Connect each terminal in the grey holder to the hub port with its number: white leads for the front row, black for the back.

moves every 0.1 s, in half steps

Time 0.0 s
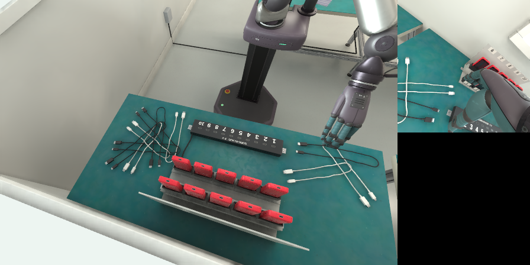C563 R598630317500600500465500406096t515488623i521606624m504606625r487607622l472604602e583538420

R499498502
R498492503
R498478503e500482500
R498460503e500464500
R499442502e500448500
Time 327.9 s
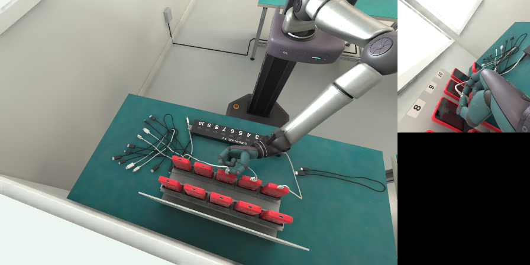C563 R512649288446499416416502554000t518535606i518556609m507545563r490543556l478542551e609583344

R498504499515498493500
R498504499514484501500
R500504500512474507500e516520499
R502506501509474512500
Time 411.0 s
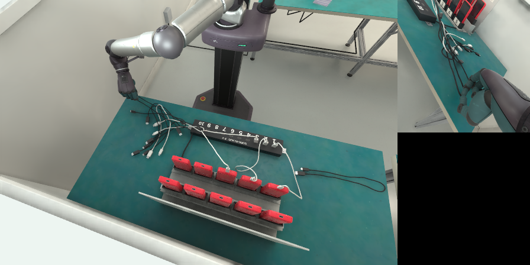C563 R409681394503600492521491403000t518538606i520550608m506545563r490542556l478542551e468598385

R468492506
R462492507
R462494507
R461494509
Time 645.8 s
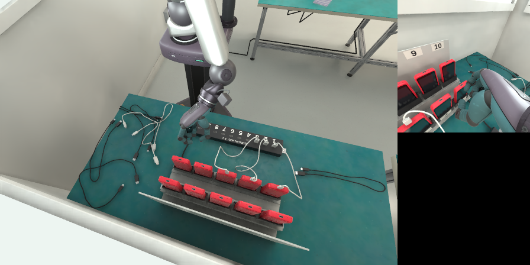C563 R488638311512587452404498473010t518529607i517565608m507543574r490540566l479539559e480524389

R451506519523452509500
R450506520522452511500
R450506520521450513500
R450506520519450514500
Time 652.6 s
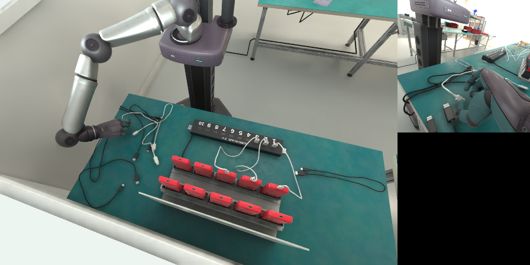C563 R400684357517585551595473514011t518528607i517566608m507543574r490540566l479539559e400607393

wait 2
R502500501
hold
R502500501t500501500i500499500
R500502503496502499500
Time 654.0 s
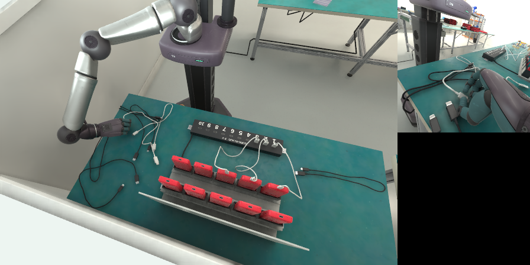C563 R400686359517587546596474513001t517535606i518559608m507543574r490540566l479539559e398606396

Ri501495500
Rt500501500i501494499
Rt500502500i500499499
hold
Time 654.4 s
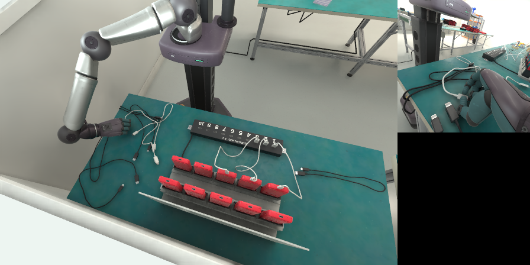C563 R400687359518587546596473512000t518537606i519557608m507543574r490540566l479539559e398607396

Rt500503500
Rt500503501
hold
Rt500503501
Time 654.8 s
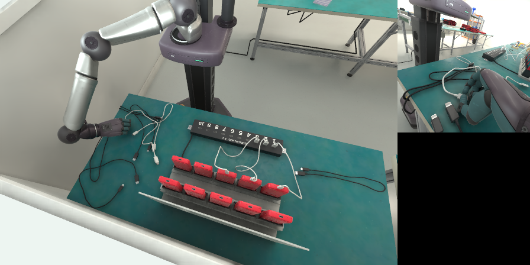C563 R400687359519587546596473512000t518540606i518557608m507543574r490540566l479539559e398607396

Rt499503501
Rt499499500
Rt500500499i501496498m500500499r500501499l500500499
Rt500500498m500500497r500500497l500500497
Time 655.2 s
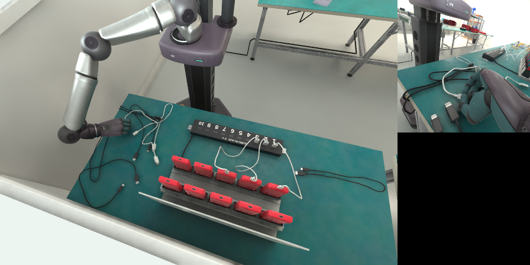C563 R400687359519587546596473512000t518542605i519556608m507543573r490540565l479539559e398607396

Rt500502499i501496498
Rm500500497r500500497l501500497
Rt500501500m500500497r500500497l501501498
Rm500500497l501501498
Ri500497499m500500497r500501497l500500498
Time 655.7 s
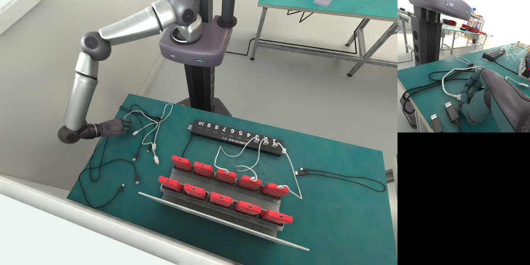C563 R400687359519587546596473512000t518543605i519555607m507544568r490540561l479540554e398607396

Rm500500497l500500498
Rm500500497r500501498l500501498
R502498501t500501500m500501498
R502492501r500501499l500501499
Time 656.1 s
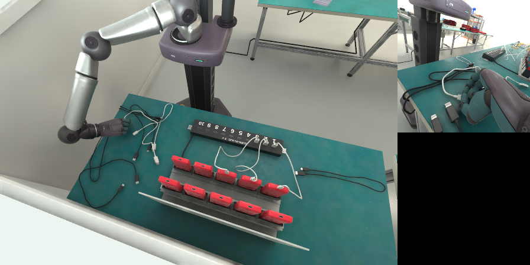C563 R400687359518587546596473512000t518542605i519555607m507544565r490541558l479541552e398607396

R502484501r500501499
R500476503r500501499
R500468503
R502462501
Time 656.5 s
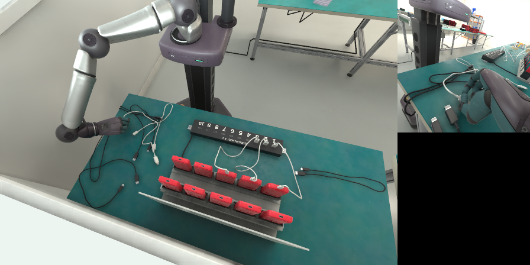C563 R399684359519587546596473512000t518542605i519554607m507544565r490542557l478541552e398605397

R502460501t500502499i500497499
R503468502
hold
hold
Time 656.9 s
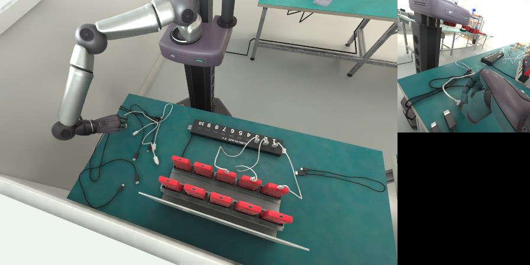C563 R400679359518587546596473512000t518542605i519554607m507544565r490542557l478541552e397601398

R502496501t500501500i500499499
Rm500500501r500500501l500500501
Rm500500502r500500502l501499502
Rt500501500
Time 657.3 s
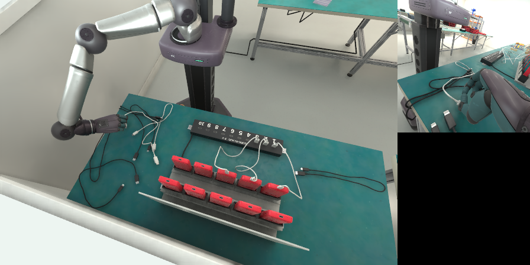C563 R400679359519587546596473512000t518542605i519554607m507544566r490542559l479541553e397601398

Rm500500502r500500502
Rt500500499l500500501
Rt500495500i500503500m500500502r500500502l500500502
Rt500489502i499509500m499500502l501498503
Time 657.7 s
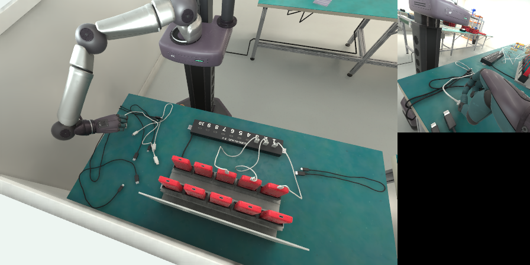C563 R400679359519587546596473512000t518539605i519556607m507544568r490542561l479540555e397601398

Rt500488501i499512500m499498505r500500502l501498503
Rt500490502r500500502l500499503
Rm500499504
Rt500497500m500501502r499500502
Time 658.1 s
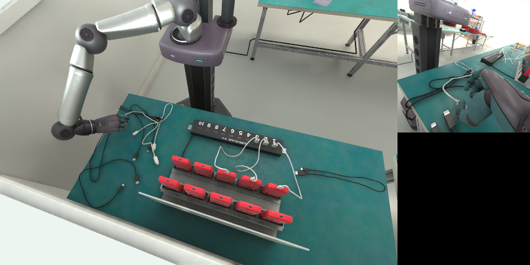C563 R400679359519587546596473512011t518528608i518567607m506542573r490542563l479539558e397601398

Rl500500501
Rm500501501
Rr500499501
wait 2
R499514494r500499501
R498530489
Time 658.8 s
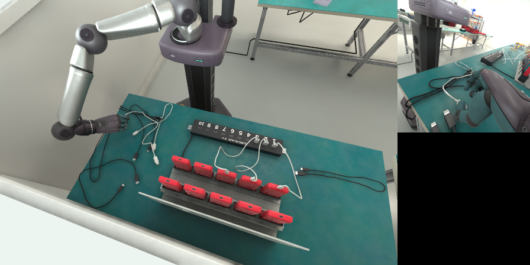C563 R399680359519587546596473512013t518527607i518567607m506544574r490540566l478539559e397601398

R500540493
R503536500
R504524505
hold
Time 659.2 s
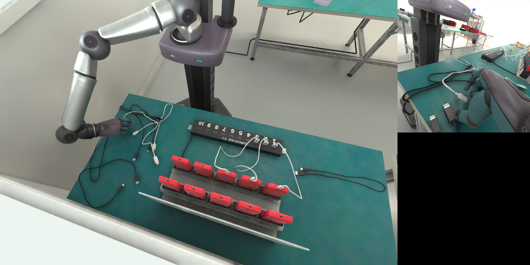C563 R399685358519587546595473512013t518527607i518567607m506544574r490540566l478539559e399606396

hold
hold
R502506507490504507500t500502499i500499500
R503508510481508513500t500504498i500497499m500500497r500501498l501501498
R505512514473510520500t500504499r500500497e469458576
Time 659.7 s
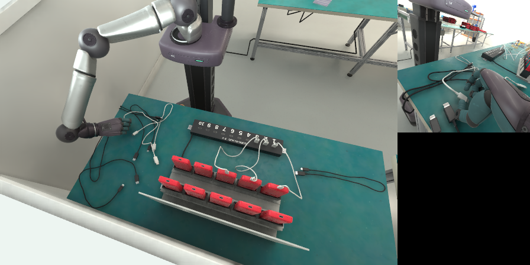C563 R399686358516589543596476512011t518529606i518566607m506544574r490540565l479539559e397603398

R507514515469512522500i500497499m500500497l501500497
R505516514473510520500t500501500m500500497r500500497l500500497
R504516511479508515500t500497501i500501501m500500502r500500502l500500502
R505510506487504508500t500496501m500500502r500500502l500500502
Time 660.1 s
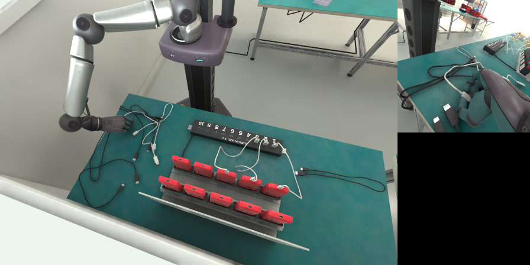C563 R400688360508595529599488510007t517531605i518563606m506544570r490540563l479539556e393598409

Rt500497501l500499502
Rm500500502r500500502l500500502
hold
Rt500498502
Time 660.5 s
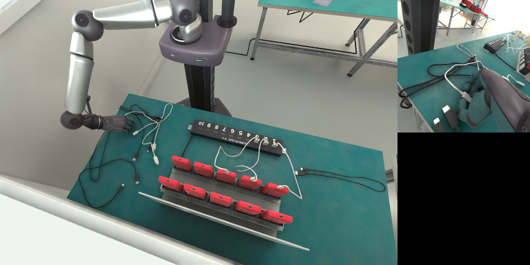C563 R400689360507596526599490509009t517530605i518565607m506543574r490540566l478539559e393597411

Rt500503502i500495500
hold
Rt500503501i500495500
R503504502t500503500i501495500
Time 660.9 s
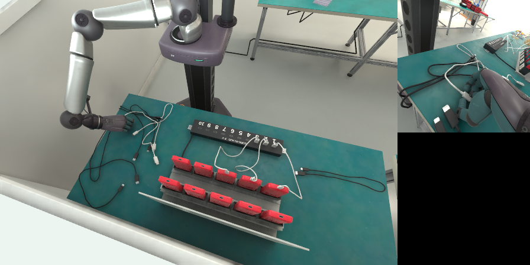C563 R400689360507596526599490509005t517531606i518561608m506543574r490540566l478539560e393597411

Ri501495500
Rt500503500i501495500
Rt500499500i500499499
Rt500502499i500498498m500500498r500500498l501500498
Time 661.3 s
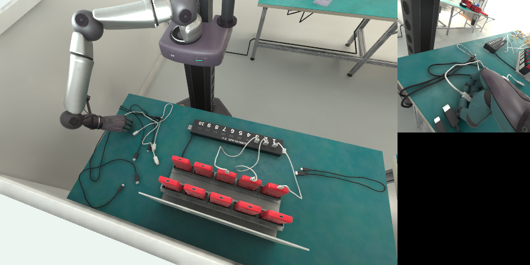C563 R400689360507596526599490509003t518532606i519557608m506543574r490540566l478539560e393597411

Rm500500497r500500497
Rt500503500i500497499m500500497r500500497l501500497
Rm500500497r500500497l501500497
Rt500502500i501496499m500500497r500500497
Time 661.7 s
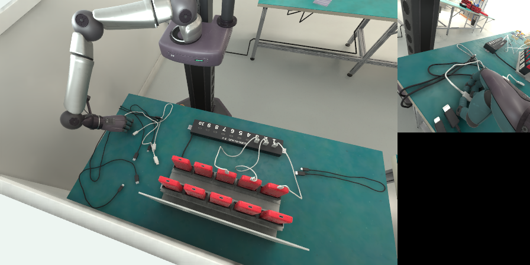C563 R400689360507596526599490509001t518534605i518557608m506543570r490540563l479539557e393597411

Rt500503500m500500497r500500497l500500498
Ri501495498m500500497r500500497l500500498
Rt500503500m500500497l500501498
Ri500498499r500501498
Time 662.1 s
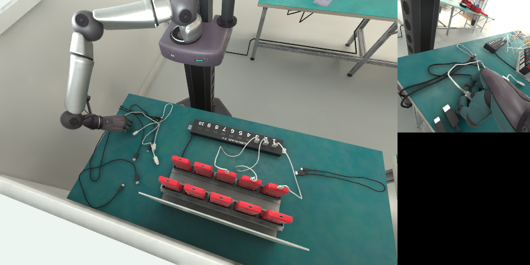C563 R400689360507596526599490509000t518536605i519553606m506544566r490540559l479539554e393597411

Rt500502500i500498500m500501498l500501499
R503498502t500502500r500501499l500501499
R503490502r500501499
R503482502t499503500i500498500r500501499
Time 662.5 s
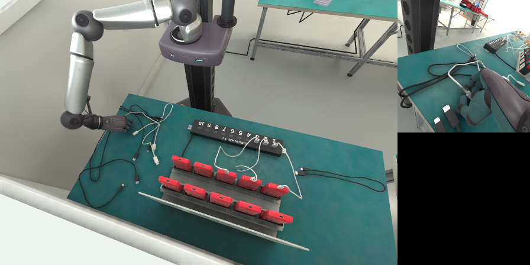C563 R400689360507596526599490509000t518538605i519551606m506544564r490541558l478541553e393597411

R502472501r500501499
R502466501t500501500i500499500m500500501r500501500
R502460501t500501500i500498500m500500502r500500501l500500501
R502462501m500500503r500500502l500499502
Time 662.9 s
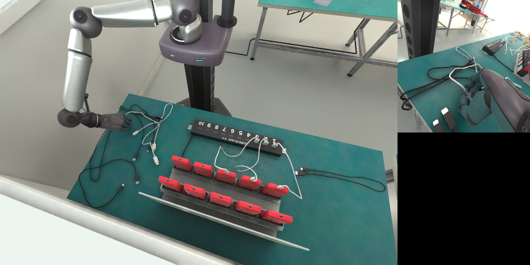C563 R400685360507596526599490509000t518539606i519551607m506544565r490542558l478541553e393594412

R502472501t500502499i500498499
Rt500502499
Rm500500501r500500501
Rt500502499i500498499
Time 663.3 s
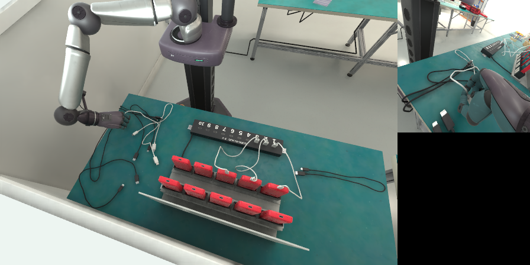C563 R400681360507596526599490509000t517539606i519551607m506544567r490542560l478540554e393592412

Rt500503499
Ri501497499m500500499r500500499
R501500498t501504498i501496498l501501499
R502504491t501503499m500500498r499500498
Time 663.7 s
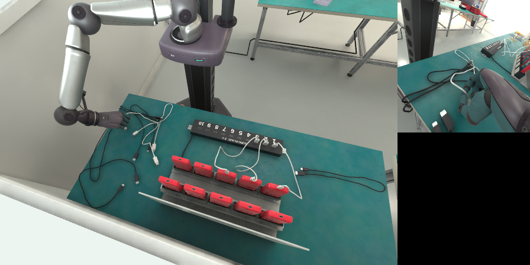C563 R400681360507596526599490509000t517539606i520550608m506544567r490542559l478540554e393592412

R502508484l500501498
R503508485i500497498
Rt500502499i500498499l501500500
Rm500500501r500500501l501499501
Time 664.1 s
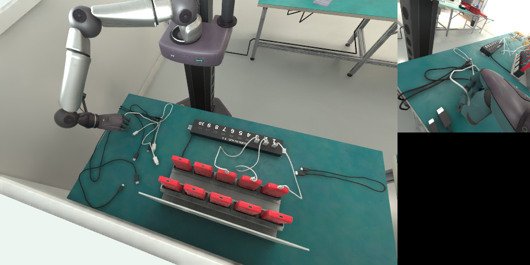C563 R400683358507596526599490509000t518539606i519550607m506544565r490542558l478541553e393593410

Rm500500502r500500502l501499502
Ri500498499
Rt500498501i499503500m500500502r500500502l500500502
Rt500492501i499512501m500500505r500498503l501499502
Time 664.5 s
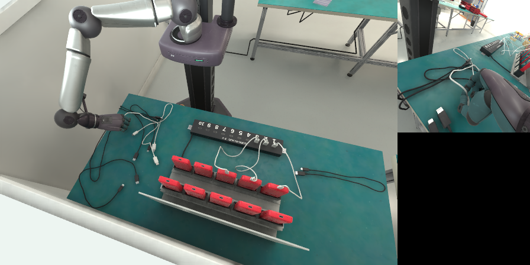C563 R400683358507596526599490509000t517538606i519552608m507544568r490541561l479540555e393593410

Rt500487501i498517500m500500505r500498504l501498503
Rt500489500i498515500m500500505l500498503
Rt500492500r500500502l500500502
Rr500500502
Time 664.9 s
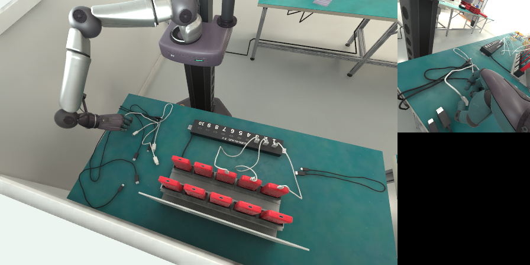C563 R400683358507596526599490509016t517525607i517569608m507544574r490540564l479538558e393593410

Rl500501501
R502496501r500501501
R502478501l500500501
R502460501t499501500i500499500
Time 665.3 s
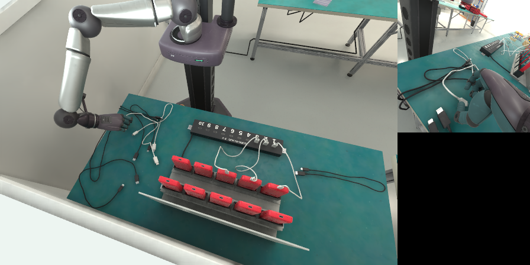C563 R400681358507596526599490509017t517524607i517569608m507544574r490540566l478539559e393593410

R501448498490506500500t500504499i501497499m500500499r500500499l501500499
R502446494480512500500t500501500i500499500m500500501r500499500l501500500
R501450486471516499500t500502499i500498499m499500500r500500499
R502456477466518500500t500499500i500500501m500500501r500500501l500500501
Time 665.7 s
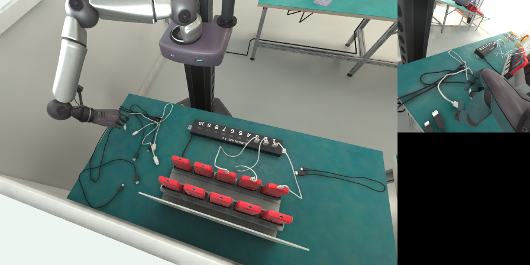C563 R400674356509598517599491505014t517527606i517567607m506544574r490540565l479539559e392587416

R501462471464520501500t500500499
R501470468466520502500t500499500
R501480476474514501500
R501488486484508501500i500500499
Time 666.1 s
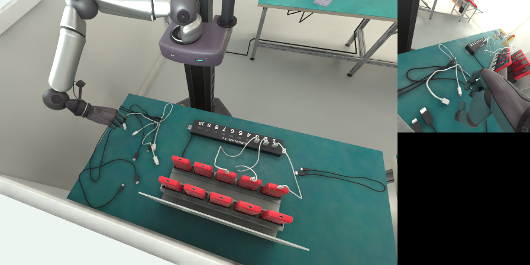C563 R400670351508600500600492497015t517526606i517567608m507544574r490540566l479539560e392584424

hold
hold
hold
hold
R501510516500494500500t500505500i500496500
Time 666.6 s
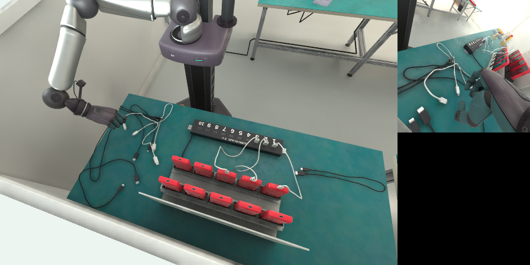C563 R400669350508600498600491497014t517526606i517567607m507544574r490540566l479539560e391584425

R500520527500488500500
R498532536500482500500i500495500
R496536539500482500500i500495500
R496540539500482500500t500501500
